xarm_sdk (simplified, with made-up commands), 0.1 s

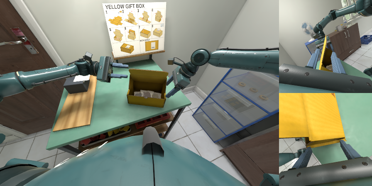R 486 -110 856, 2 42 -91, 100 -4 0, 85. L 463 108 971, -5 -100 0, -81 4 -58, 36. Base. Head 6 47. Camera 109 8 1216, 68 7 -73, 10 -100 0
right.set_servo_cartesian([485.7, -110.0, 855.7, 179.8, -25.0, 87.6])
right.set_gripper_position(657)
left.set_servo_cartesian([463.4, 108.3, 970.9, -89.8, -54.3, 177.1])
left.set_gripper_position(275)
base.move(0.0, 0.0, 0.0)
head.move(5.7, 47.1)

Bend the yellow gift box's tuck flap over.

right.set_servo_cartesian([485.5, -108.0, 842.7, 179.7, -25.1, 87.6])
left.set_servo_cartesian([462.3, 89.1, 970.9, -89.8, -54.4, 177.2])
base.move(0.1, 0.0, 0.0)
